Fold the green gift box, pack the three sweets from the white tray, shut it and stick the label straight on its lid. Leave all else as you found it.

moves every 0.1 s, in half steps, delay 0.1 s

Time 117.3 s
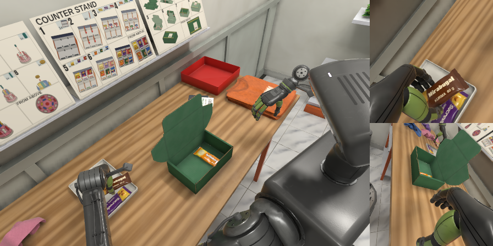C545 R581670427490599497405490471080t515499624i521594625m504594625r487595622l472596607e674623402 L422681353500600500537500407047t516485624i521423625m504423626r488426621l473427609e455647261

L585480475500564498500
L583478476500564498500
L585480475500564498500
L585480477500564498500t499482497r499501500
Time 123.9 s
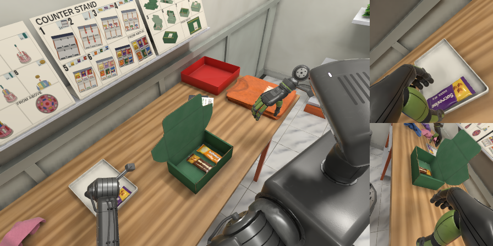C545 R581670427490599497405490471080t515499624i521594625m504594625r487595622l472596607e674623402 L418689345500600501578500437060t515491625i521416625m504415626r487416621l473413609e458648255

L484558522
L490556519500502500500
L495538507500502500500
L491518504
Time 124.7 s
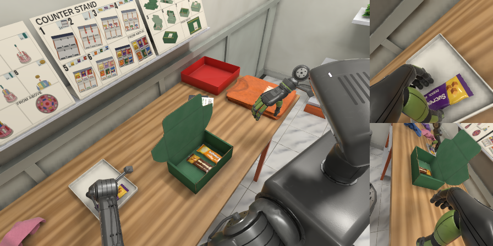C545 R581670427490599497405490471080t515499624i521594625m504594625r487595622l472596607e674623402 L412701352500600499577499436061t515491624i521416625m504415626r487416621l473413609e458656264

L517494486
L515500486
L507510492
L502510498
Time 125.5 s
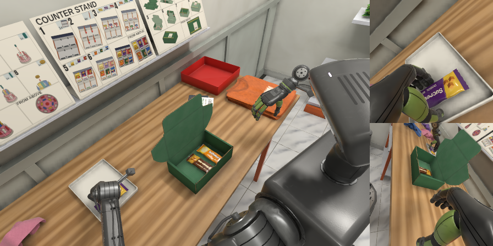C545 R582670427490599497405490471080t515499624i521594625m504594625r487595622l472596607e674623402 L414702350500600500577500436056t515489624i521418625m504417625r487418622l473416609e459656262

Lt500496500i500505500m500505500r500505500l500504500
Lt500496500i500505500m500505500r500505500l500504500
Lt500501500i500505500m500505500r500505500l500504500
Lt500496500i500501500m500501500r500501500l500504500
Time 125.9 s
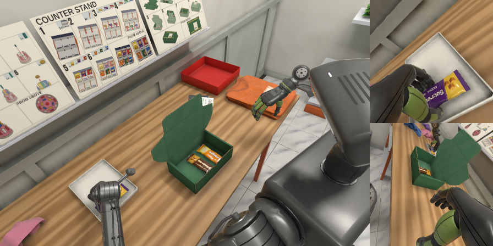C545 R582670427490599497405490471080t515499624i521594625m504594625r487595622l472596607e674623402 L414702350500600500577500436049t515487625i521423626m504422626r487423622l473421609e459656262

Lt500488498i500504499m500501499r500501500
Lt500480497i500506499m500502499r500502500
Li500508499m500503499
Lt500482497i500510499m500506499r501503499l500502500
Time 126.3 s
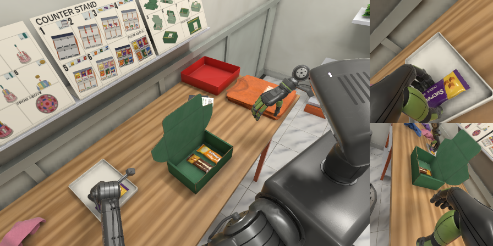C545 R582670427490599497405490471080t515499624i521594625m504594625r487595622l472596607e674623402 L414702350500600500577500436047t516485624i521423625m504422625r487424622l473425609e459656262

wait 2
L500482498
L502458498
L504426499502502500500
L512412497500508500500
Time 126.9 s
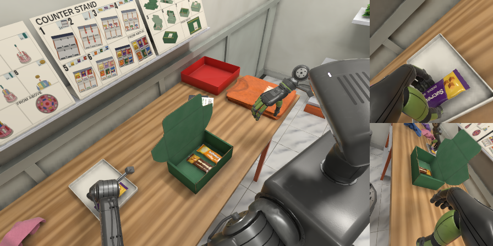C545 R581670427490599497405490471080t515499624i521594625m504594625r487595622l472596607e674623402 L414699350500600500577500437047t516485624i521423625m504422625r488424621l473426609e458655261

L532428495500530500500
L553456490500550498500
L565472488500560498500
L569476487500564500500
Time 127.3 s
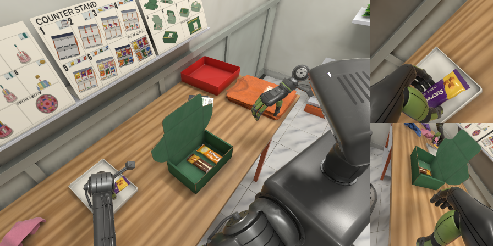C545 R581670427490599497405490471080t515499624i521594625m504594625r487595622l472596607e674623402 L423684348500600499558499418047t516485624i521423625m504422625r488424621l473426609e457644254

L569478487500566500500
L569480487500566498500
L569480489500564498500
L569480489502564498500
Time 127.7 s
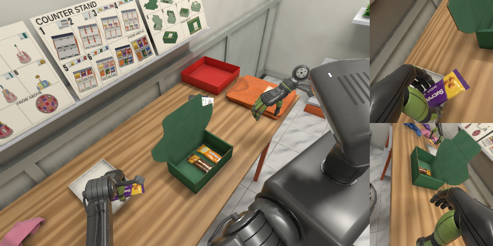C545 R581670427490599497405490471080t515499624i521594625m504594625r487595622l472596607e674623402 L436680346500600499518499402047t516485624i521423625m504422625r488424621l473426609e458638249

L569480487502566498500
L569480487500566498500
L570480493500562498500
L572484501500556498500
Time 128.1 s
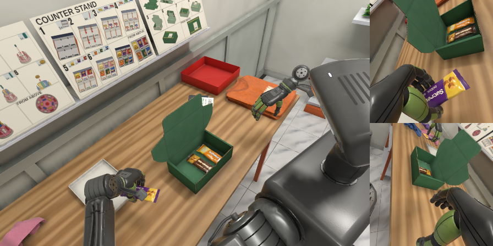C545 R581670427490599497405490471080t515499624i521594625m504594625r487595622l472596607e674623402 L453675343500600500464500407047t516485624i521423625m504422625r488424621l473426609e457638250

L574488520500546498500t499482497r499501500
L579492544500536498500
L583496570500524500500
L589500589500514500500
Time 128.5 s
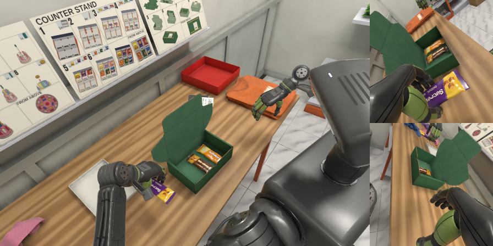C545 R581670427490599497405490471080t515499624i521594625m504594625r487595622l472596607e674623402 L469673349500600500436500423047t515485624i521423625m504422625r487424621l473426609e455650265

L592504603500506498500
L591506607500502498500
L578516593502502500500
L561532571502502500500
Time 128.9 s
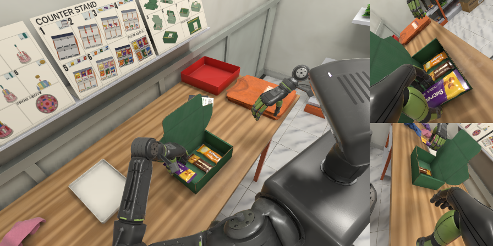C545 R582670428490599497405490471080t515499624i521594625m504594625r487595622l472596607e674623402 L490674372500600499432499427047t515485624i521423625m504422625r487424621l473426609e457659292

L535558539
L513576513
L500586498
L497582495
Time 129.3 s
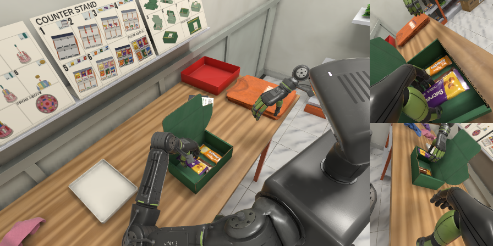C545 R582670427490599497405490471080t515499624i521594625m504594625r487595622l472596607e674623402 L497688380500600499431500428047t515485624i521423625m504422625r487424621l473426609e462666294

L499568496
L500548498t500487498i500508499m501505499
L500526498t500496500i500503500m500502500r500501500
Lt500501500i500499500m500499500r500499500l500499500
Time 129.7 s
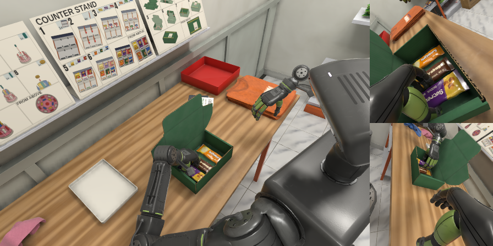C545 R582670427490599497405490471080t515499624i521594625m504594625r487595622l472596607e674623402 L497701380501600500431500427047t515485624i521423625m504422625r487424621l473426609e464670292

Lt500503500i500496500m500496500r500496500l500496500
Lt500503500i500495500m500495500r500495500l500495500
L499502496
Lm500496500
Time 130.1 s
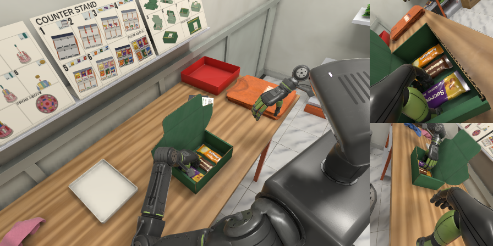C545 R582670427490599497405490471080t515499624i521594625m504594625r487595622l472596607e674623402 L497701380501600500431501427054t515488624i521419626m504420625r487420621l473422609e464670291

Lt500502500
hold
hold
hold
L501454496t500502499m499498501
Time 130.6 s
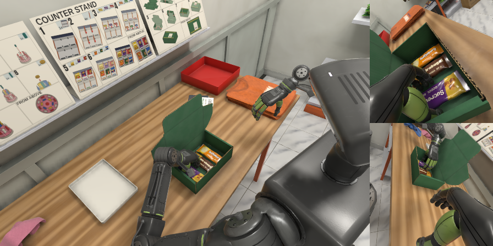C545 R582670427490599497405490471080t515499624i521594625m504594625r487595622l472596607e674623402 L497701380501600500431501427057t515489625i521418626m504417625r487419621l473421609e464670292

L503408493
L499392488t500501499m500501500r500498500l500497500
L493400479t500499501l500495500
L479416462500498500500t500498501l500495500
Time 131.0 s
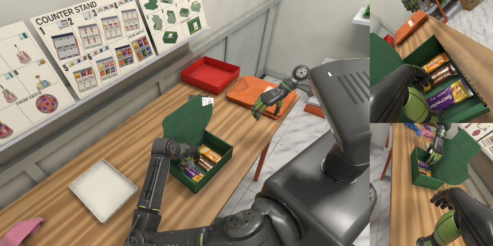C545 R582670428490599497405490471080t515499624i521594625m504594625r487595622l472596607e674623402 L496683378500600500431500427059t515491624i521418626m504416626r487418621l473420609e460662295

L463434445500496500500
L451448429500496500500
L449460425500496500500r501500500
L466478450
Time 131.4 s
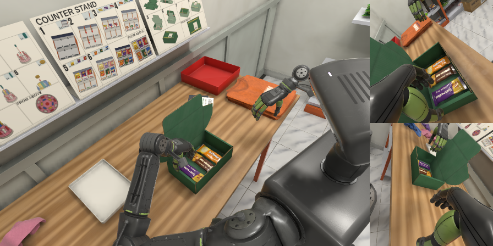C545 R582670427490599497405489471080t515499624i521594625m504594625r487595622l472596607e674623402 L488670365500600500433500425057t515489625i521418626m504417625r487417621l473416609e455655281

hold
hold
hold
B499499501
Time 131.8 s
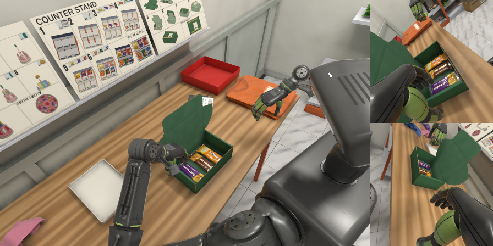C545 R582670427490599497405490471080t515499624i521594625m504594625r487595622l472596607e674623402 L485668361500600500434500425057t515489625i521418626m504417625r488417621l473416609e455654279

B492496508
B479490521
B466482535
L510492492 B457477543
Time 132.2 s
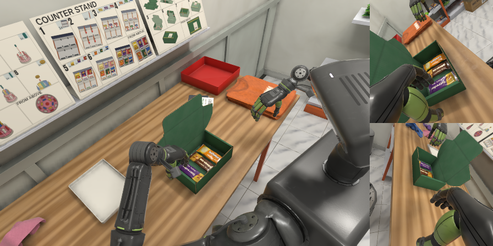C545 R581670425491600496406490467080t515499624i521594625m504594625r487595622l472596607e677623403 L487669355501600500437500422057t515489625i521418626m504417625r488417621l473416609e465654267

B455476546
B458478543
B467482534
B480489520
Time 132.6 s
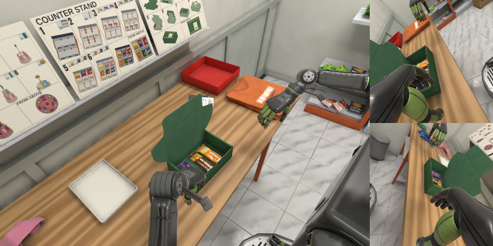C545 R587670414490599496411489455080t515499624i521594625m504594625r487595622l472596607e682623406 L503668332500600500448500415057t515489625i521418626m504417625r488417621l473416609e489654245

hold
hold
hold
hold
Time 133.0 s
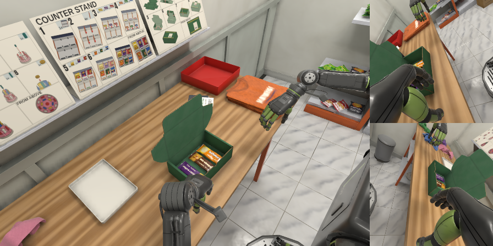C545 R586670413491599495412490453080t515499624i521594625m504594625r487595622l472596607e682623407 L504669330500600500450500413057t515489625i521418626m504417625r488417621l473416609e491654243

hold
hold
hold
hold
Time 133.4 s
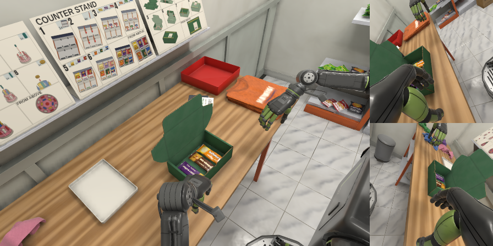C545 R587670413491599495412490453080t515499624i521594625m504594625r487595622l472596607e683623406 L505668329500600500450500414057t515489625i521418626m504417625r488417621l473416609e491654243

hold
hold
Rt502501501i500502500
Rt526516501i501511497m500508500r500502500
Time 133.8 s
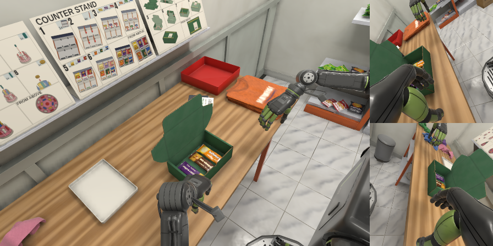C545 R587670413491599495412490453080t515499624i521594625m504594625r487595622l472596607e682623406 L505668330500600500450500413057t515489625i521418626m504417625r488417621l473416609e491654243

Rt551543490i502525491m500521499r499512498l498504498
Rt553567472i504534483m500542489r498525494l495511494
Rt524578456i504530481m500547480r496542480l491522484
Rt490566458i503519486m500530483r497531484l491521483
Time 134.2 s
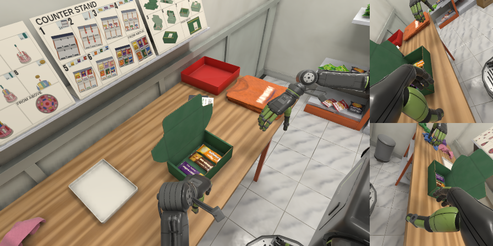C545 R587670413491599495412490453060t574552607i524625613m504628620r486615618l468604603e682623406 L505668330500600500450500413057t515489625i521418626m504417625r488417621l473416609e491654243

Rt479538475i501510492m501513489r498516489l494513488
Rt485514493i501508492m501506493r499509492l497504495
Rt492503500m500505495l499502497
Rl499502497
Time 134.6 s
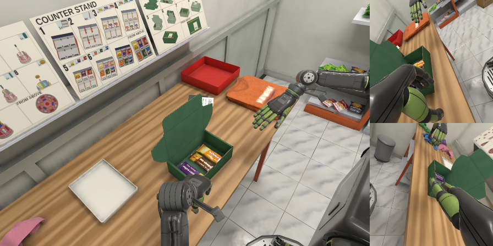C545 R587670413491599495412490453029t558603575i526642599m505652603r483643600l461620588e682623407 L505668330500600500450500413057t515489625i521418626m504417625r488417621l473416609e491654243

Rt498501500 Lt500504500i501495500m500498500r500503499
Lt500512501i502487501m501491501r500518492l501513500
Lt500519499i502480499m502483500r501539471l505536488
Lt500518498i502483498m502480500r502536455l506544466
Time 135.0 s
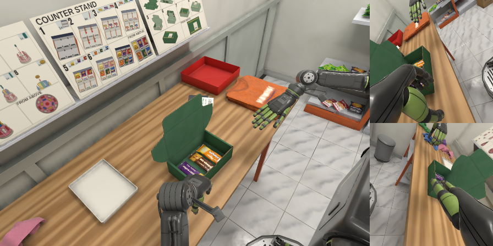C545 R587670413491599495412490453030t556604575i527644597m504654602r483645598l460622585e682623406 L505668330500600500450500413073t515497625i522408627m504411626r488431616l474425610e491654243

Rt501500499 Lr502520457l503527456
Lm501493499r501504476l501508465
Rt500500499 Ll501500486
Rt499500500 Lr500500498l501500498
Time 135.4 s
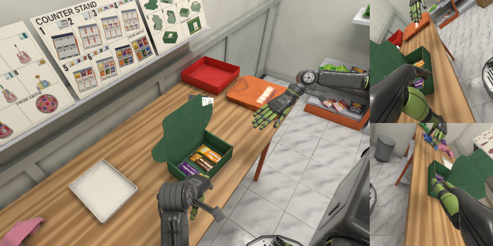C545 R587670413491599495412490453030t556604574i527644597m504654602r483645598l460622585e682623406 L505668330500600500450500413096t515512623i524395624m506394625r490460568l478461563e491654243

Lr500500498l500500498
R489488494501510504500 L494498501501496496500t500491501i500513501m500510500
R455468490502534510500 L479494509505484487500t500489501i500515501m500512500l500500497
R429452483503550516500 L469492515508474480500t500486501i500513500m500512500
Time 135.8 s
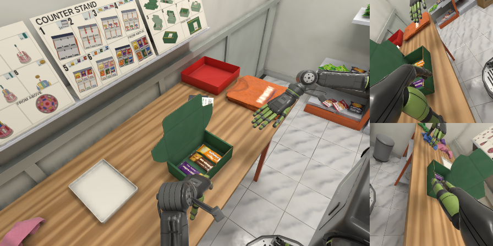C545 R584668413488599496409488459030t555604574i527644597m504654602r483645598l460622585e682623406 L504668330503600501452502412090t515507624i524403626m506399625r490460566l478461561e492654243

R422450480502552518500 L465494516510472479500t500488500i500511500m500512500
R422450480502550518500 L467494516508472480500t500488500i500512500m500512500
R422450482502550518500 L469494515508474480500t500488500i500512500m500512500
R420450483504550518500 L469494515508474482500t500488500i500505500m500512500
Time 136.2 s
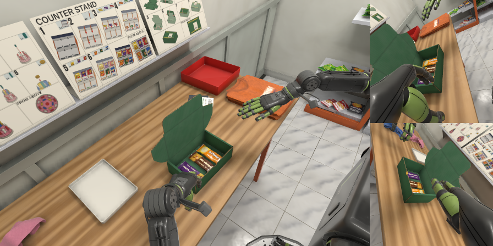C545 R567658410477597505403477496030t555604574i527644597m504654602r483645598l460622585e676623411 L497667335518598509473513405059t515491624i524419625m506415625r490460566l479461559e493656242

R415450484504552518500 L469494515508472482500i500505500m500505500
R403446487504556520500e375510544 L467492518510470479500t500498500m500505500e503504497
R395444486505558521500 L465494518509470477500t500502500i500501500m500501500e506512499
R391446487504556520500 L463494518509470477500t501496499i500502499m500504499r500500499
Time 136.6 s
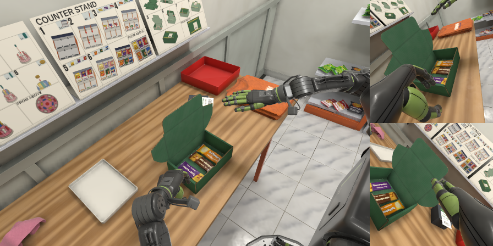C545 R546647407468593518413464534030t555604574i527644597m504654602r483645598l460622585e650624420 L490666339530593520497522402043t515482624i524425625m506424625r490460566l479461559e494658241

R390452483506548517500 L465492518511470477500t500498500i500501500m500501500r500499500
R389466478505536515500 L467492518511470477500t501494500i500503500m500503500
R387482472507524513500e356494470 L467492518509468477500t500500501i500499500m500500501r500500501
R386496468508514510500e372494461 L467492518509468477500t500501500i500499500
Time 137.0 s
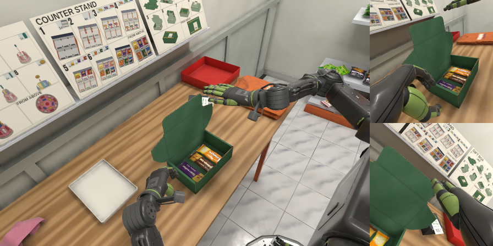C545 R521638404465588531433453558030t555604574i527644597m504654602r483645598l460622585e615623417 L482664344541584535524527407037t515479624i524427625m506427625r490459566l479461559e495661241

R392508466508506508500 L467494519509468477500m500499500
R400516467508502508500 L467494519509470475500
R425524476508500508500 L467492519509470477500
R461536488508500508500 L470494521509468477500
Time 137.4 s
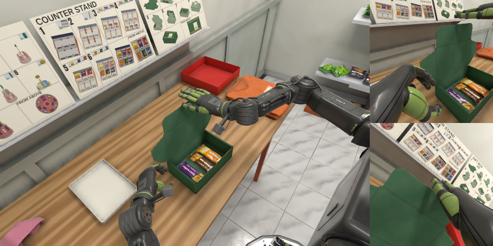C545 R498640397461584537439446558030t555604574i527644597m504654602r483645598l460622585e595625408 L474663349546574550550525417040t515481624i524426625m506426625r490460566l479461559e496663243

R498536492508500508500 L472494521509468477500
R524526480506500507500e504516501 L470492521509468477500
R535516472505500505500e504510501 L469492519509468477500
R536516468r500498502e504514501 L469494519509470477500
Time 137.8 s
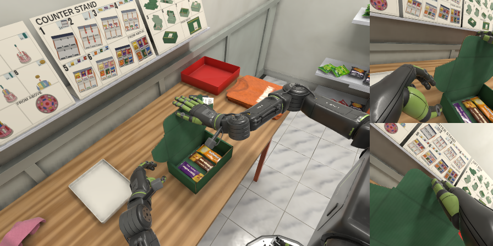C545 R498646393456580541442440555030t555604574i527644597m504654602r483645598l460623584e595629408 L466661355544561566572519434040t515481624i524426625m506426625r490460566l479461559e497665244

R531522473502500502500e502514500 L469496519509470477500
R521530483502500502500 L468494521509468477500
R514538489502500502500r500500499l500498502 L468494521509468477500
R514544489500500502500r500499500l500498503 L468494521509468477500
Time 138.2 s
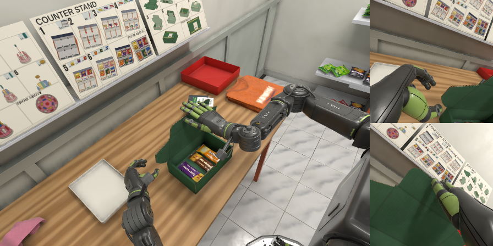C545 R503648388453576545445435552030t555604574i527644596m504654602r482646596l460624583e596631408 L459660359537549579588508454040t515481624i524426625m506426625r490460566l479461559e498668249

R518548488498500500500r500496503l500498503 L475496518506476482500
R519550485498500500500r500496504 L490498510502488491500
R518556488500500500500i500498503r500495504l501495507
R512554491503500503500r500495504l501494507e503526497 L500500502500500500500
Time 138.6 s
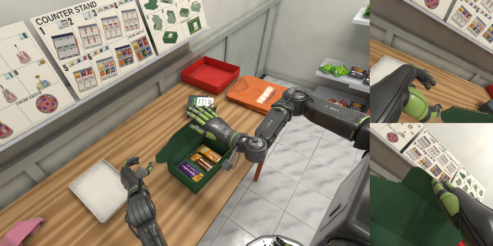C545 R507653385449571549448430549031t555604574i527645595m504654602r482648594l459626581e596635407 L455659362530542585594500466040t515481624i524426625m506426625r490460566l479461559e499670252

R509548494506500509500i500498502e501526494
R507548496509500512500i500499501r500501499l501495505e502534491
R502552502513500513500e502538489
R494558510516498517500e499534488
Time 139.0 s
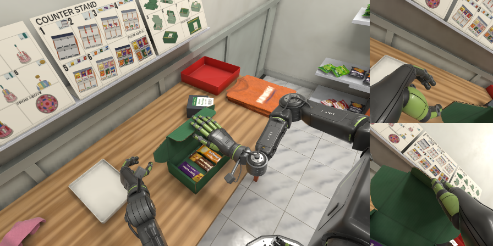C545 R508664383444562554455422543030t555604574i527643598m504654602r482644597l460622586e596643405 L454659363530542585594500466040t515481624i524426625m506426625r490460566l479461559e499670252

R485558518516498519500
R478552523516500519500
R477544526519500520500
R477536528519500520500
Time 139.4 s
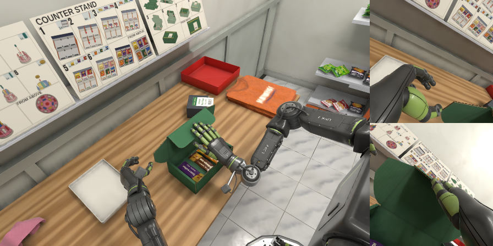C545 R504674387435545561467411531030t555604574i527644597m504654602r482644597l460622586e595651401 L454659362530542585594500467040t515481624i524426625m506426625r490460566l479461559e499670252

R482526520513500513500r500499501
R492514510505500505500i500499501l501498503
R499506504
Rr501499502l500499501
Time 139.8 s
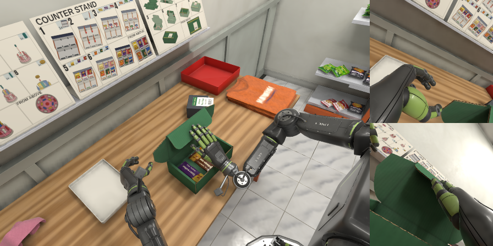C545 R500678391432534565476406523031t555604574i527644596m504654601r482645597l460621587e594654399 L454659362530542585594500466040t515481624i524426625m506426625r490460566l479461559e499670252

Rm501499501l500498502
Ri500498502
Rm501498501r500500501l500500501
Rm500498502
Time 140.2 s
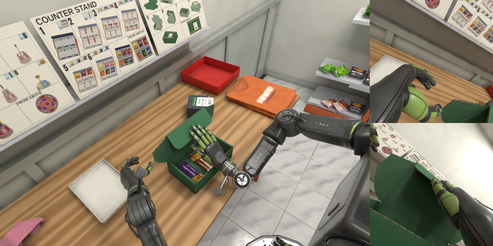C545 R500678390432534565476406523030t555604574i527643597m505654601r482645597l460621587e594654399 L454659362530542585594500466040t515481624i524426625m506426625r490460566l479461559e499670252

Rr501500500 L504498501
Rm500498503r500499500l500499500
Rm500498502l500500499
Rm500499501l500500499
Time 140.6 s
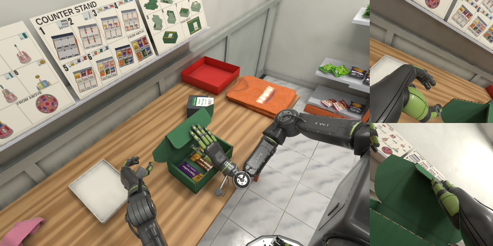C545 R500678390432534565476406523029t555604574i527643597m505653602r483644599l460621587e594654399 L455659363530542585594500466040t515481624i524426625m506426625r490460566l479461559e499670252

R506498501497500497500i500499502r500501498l500501499
R530472479484500483500m500499501l500501499e511474522
R556444459471502470500i500499501r500501497e518454535
R570424466466502465500m500501500r499501497e530446543
